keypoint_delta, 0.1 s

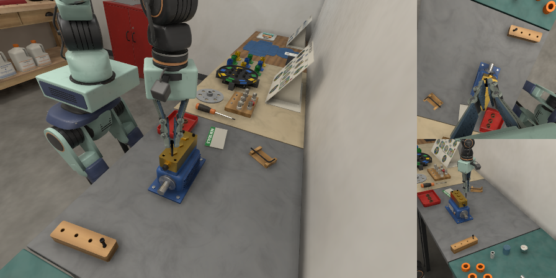R -56 324 375, 0 100 0, -98 0 -21, 9. Base. Camera 541, 7 64 76, 99 -10 0

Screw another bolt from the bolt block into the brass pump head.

R514508513495500502505500502 B500500500
